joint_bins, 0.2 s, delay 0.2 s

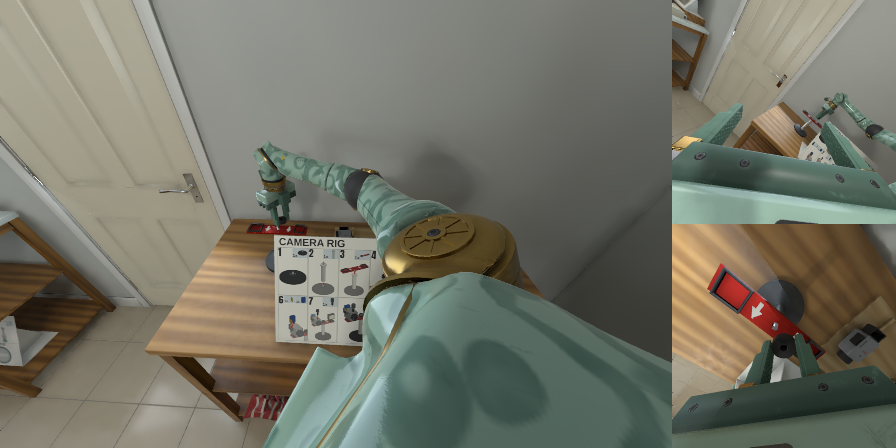R joints 63 57 -52 62 -148 114 -26, 501 -522 199, 1 -1 -100, -21 -98 1, 30. L joints -25 44 25 137 -86 43 -33, 370 249 344, 68 -73 -7, -64 -64 43, 110. Torso joints 456. Base. Head -63 38. Camera 71 -77 646, 36 -70 -62, -89 -46 0

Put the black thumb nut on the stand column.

140 119 112 110 136 121 127 48 128 128 127 127 128 128 126 255 129 128 128 128 128 128
